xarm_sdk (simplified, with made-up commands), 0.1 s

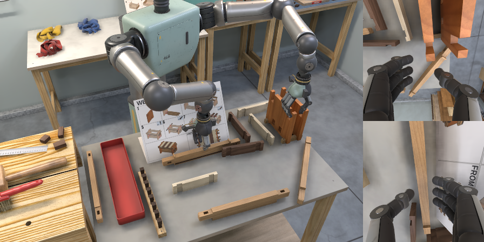R 365 -59 931, -3 1 -100, -92 39 3, 34, tips 0 -27 145, 23 25 146, 0 25 146, -23 25 146. L 600 275 1070, 3 -7 -100, 58 81 -4, 40, tips 0 30 145, 23 -28 147, 0 -28 147, -23 -27 147. Base. Camera 1126 -832 1995, -58 49 -65, 67 74 -3
right.set_servo_cartesian([364.9, -58.5, 931.3, 178.3, 0.2, -113.2])
right.set_gripper_position(226)
right.move_thumb(0.0, -26.5, 144.5)
right.move_index(23.0, 24.7, 146.5)
right.move_middle(0.0, 24.7, 146.4)
right.move_ring(-23.0, 24.7, 146.4)
left.set_servo_cartesian([600.3, 275.4, 1070.1, -177.8, 3.9, 144.6])
left.set_gripper_position(266)
left.move_thumb(0.0, 29.6, 144.8)
left.move_index(23.0, -27.7, 146.8)
left.move_middle(0.0, -27.6, 146.6)
left.move_ring(-23.0, -27.5, 146.7)
base.move(0.0, 0.0, 0.0)

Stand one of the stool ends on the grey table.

right.set_servo_cartesian([364.8, -58.1, 931.3, 178.3, 0.2, -113.2])
right.set_gripper_position(229)
right.move_thumb(0.0, -26.6, 144.4)
right.move_index(23.0, 24.8, 146.4)
right.move_middle(0.0, 24.8, 146.4)
right.move_ring(-23.0, 24.8, 146.4)
left.set_servo_cartesian([554.9, 303.0, 1100.6, -178.3, 0.2, 152.9])
left.set_gripper_position(270)
left.move_thumb(0.0, 29.7, 144.7)
left.move_index(23.0, -27.9, 146.5)
left.move_middle(0.0, -27.8, 146.3)
left.move_ring(-23.0, -27.7, 146.4)
base.move(0.0, 0.1, 0.0)
